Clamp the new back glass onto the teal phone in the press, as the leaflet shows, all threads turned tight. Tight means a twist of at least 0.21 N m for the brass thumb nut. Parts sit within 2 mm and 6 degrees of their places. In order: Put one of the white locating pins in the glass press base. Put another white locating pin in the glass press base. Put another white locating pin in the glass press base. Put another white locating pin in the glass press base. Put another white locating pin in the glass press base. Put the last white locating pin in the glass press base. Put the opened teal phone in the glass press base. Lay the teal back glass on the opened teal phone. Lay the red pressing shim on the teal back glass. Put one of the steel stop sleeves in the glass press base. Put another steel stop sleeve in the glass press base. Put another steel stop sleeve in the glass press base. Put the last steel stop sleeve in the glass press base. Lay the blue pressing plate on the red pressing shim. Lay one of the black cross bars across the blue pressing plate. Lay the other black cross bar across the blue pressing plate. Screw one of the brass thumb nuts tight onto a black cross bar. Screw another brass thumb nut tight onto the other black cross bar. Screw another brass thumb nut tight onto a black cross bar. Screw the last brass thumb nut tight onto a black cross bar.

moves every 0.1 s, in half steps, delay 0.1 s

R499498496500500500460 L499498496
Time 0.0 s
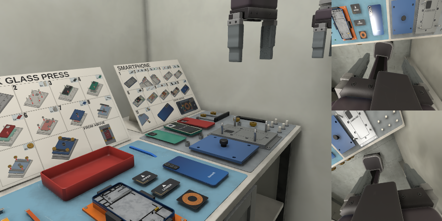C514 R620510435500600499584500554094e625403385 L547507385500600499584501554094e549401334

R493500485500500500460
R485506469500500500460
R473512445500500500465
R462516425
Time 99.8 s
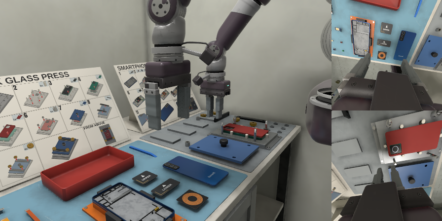C514 R539561455501600501575500434025e585451439 L500538376500600500565500576088e542426360

R414516436
R421520441
R434526451
R451528462
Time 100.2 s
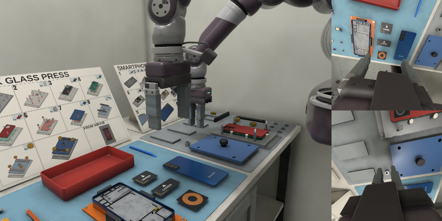C514 R521565442501600501575500434025e575461432 L500538376500600500565500576088e542426360

R469528474
R483524485
R494520492
R499512498
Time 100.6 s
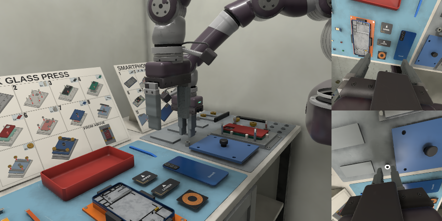C514 R515570437501600500575500434025e570469429 L500538376500600500565500576088e542426360

R500504500
R503500500
R503500500
hold
hold
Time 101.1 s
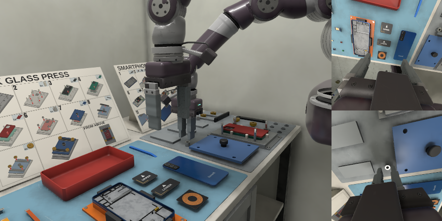C514 R515572437500600500575500434025e569471429 L500538376500600500565500576088e542426360

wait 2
R504506499
R507516499
R507524499
R504524499
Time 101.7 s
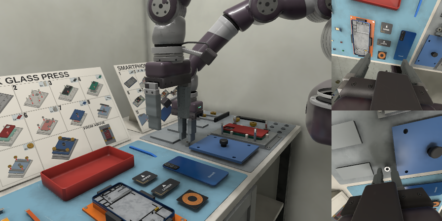C514 R515574437500600500575500434025e569472429 L500538376500600500565500576088e542426360

R502520499
R503514500
hold
R503500500
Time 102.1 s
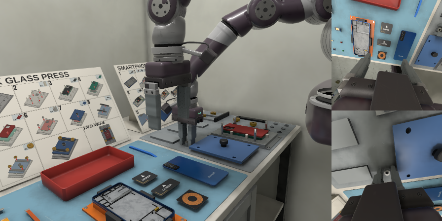C514 R515579437500600500575500434025e568475429 L500538376500600500565500576088e542426360

hold
hold
R503498500500500500485
hold
hold
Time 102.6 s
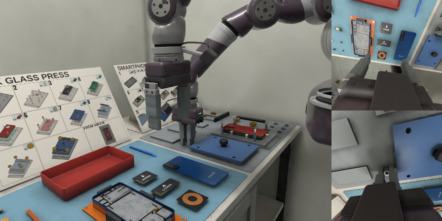C514 R515579437500600500575500434016e568476429 L500538376500600500565500576088e542426360

hold
R503496500498500501494
R503484500
R507470502
R523454509
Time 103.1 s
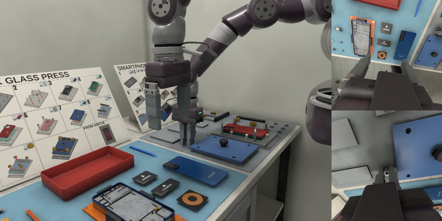C514 R515578437500600500575500434016e568475429 L500538376500600500565500576088e542426360

R541446518
R562448529
R580454538
R588462542
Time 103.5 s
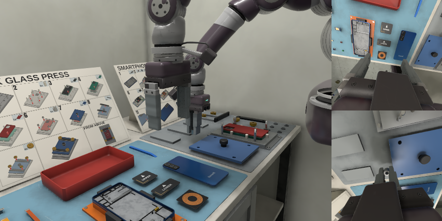C514 R523568441499600500575501434016e574463431 L500538376500600500565500576088e542426360

R585470541
R576478536
R562484529
R547490523
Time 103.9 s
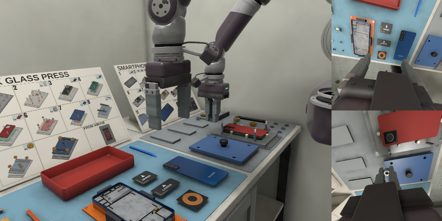C514 R540561449499600499575500434016e585451436 L501538376500600500565500576088e542427360

R537492517
R524494511502502499500
R515496506
R510498502
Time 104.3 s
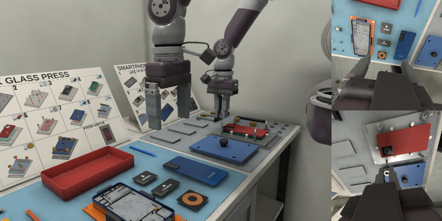C514 R547559453499600500575500434016e589448437 L501538376500600500565500576088e542427360

hold
R504498502
hold
hold
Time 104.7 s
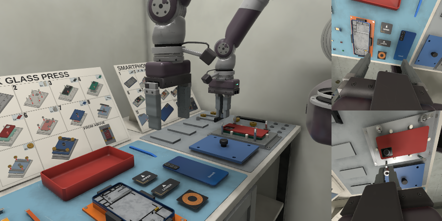C514 R548559454500600500575500434016e589447438 L501538376500600500565500576088e542427360

hold
hold
R502508499
R500518500
R500520500
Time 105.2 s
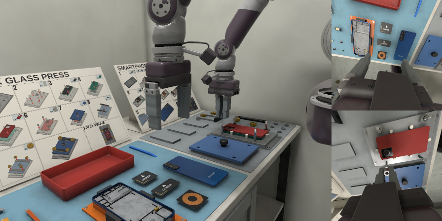C514 R548561454500600500575500434016e589448438 L501538376500600500565500576088e542426360

R500516500
R503510500
R503506500
R503504500
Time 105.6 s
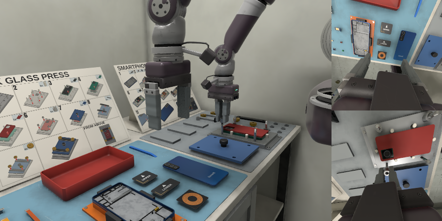C514 R548564454500600500575500434016e587450438 L500538376500600500565500576088e542426360

R502506499
R502510499
R503516500
R503520500
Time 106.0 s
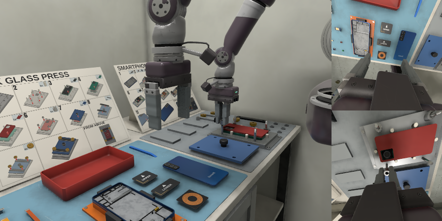C514 R548566454500600500575500434016e587452439 L501538376500600500565500576088e542426360

R503524500
R503524500
R503524500
R502520499
